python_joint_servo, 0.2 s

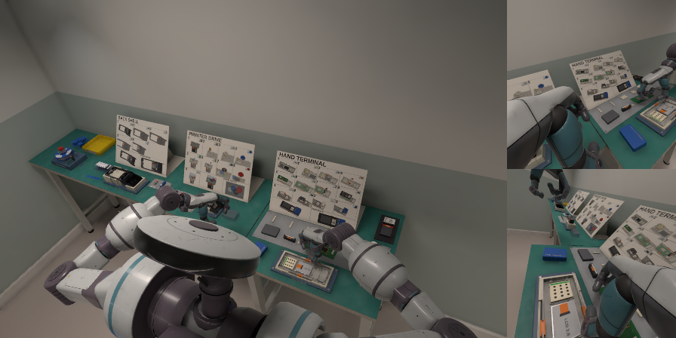R joints 74 43 -69 110 67 -51 13, 619 2 43, -17 19 -97, 64 77 4, 18, tips 24 31 133, 25 86 135, 9 54 93. L joints 6 64 17 124 81 -54 13, 556 364 176, 3 -40 -92, -96 25 -14, 28, tips 24 -23 135, 25 -90 135, 9 -54 93. Torso joints 474. Base. Camera -170 -356 1259, 63 44 -64, 47 -87 -13
right.servo_j([1.284, 0.747, -1.197, 1.917, 1.164, -0.895, 0.234])
right.gripper.move(0.018)
right.move_thumb(0.024, 0.031, 0.133)
right.move_index(0.025, 0.086, 0.135)
right.move_middle(0.009, 0.054, 0.093)
left.servo_j([0.108, 1.110, 0.304, 2.170, 1.411, -0.950, 0.223])
left.gripper.move(0.028)
left.move_thumb(0.024, -0.023, 0.135)
left.move_index(0.025, -0.090, 0.135)
left.move_middle(0.009, -0.054, 0.093)
torso.move(0.474)
base.move(0.000, 0.000, 0.000)

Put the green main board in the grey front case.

right.servo_j([1.346, 0.686, -1.209, 1.751, 1.460, -0.934, -0.209])
right.move_index(0.025, 0.085, 0.135)
left.servo_j([0.107, 1.109, 0.305, 2.170, 1.412, -0.950, 0.221])
left.gripper.move(0.017)
left.move_thumb(0.024, -0.032, 0.133)
left.move_index(0.026, -0.082, 0.135)
